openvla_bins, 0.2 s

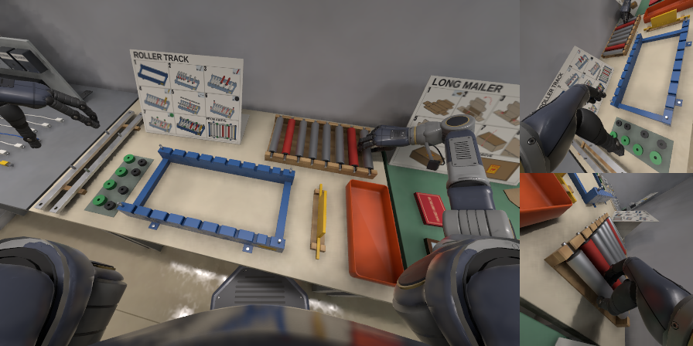R 411 -92 697, -14 19 97, -97 -23 -10, 25, tips 15 27 124, 23 67 126, 5 66 125, -10 40 64, -21 39 57. L -448 -93 418, 0 56 83, -82 48 -32, 96, tips 15 12 123, 21 -106 124, 4 -106 125, -13 -107 122, -28 -104 102. Base. Head 0 56. Camera 559, 0 -56 -83

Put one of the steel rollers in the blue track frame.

128 128 128 128 128 128 27 128 128 128 128 127 128 128 127 128 128 128 127 129 129 127 128 128 128 128 128 128 255 128 128 128 128 128 128 128 128 128 128 128 128 128 128 128 128 128 128 128 128
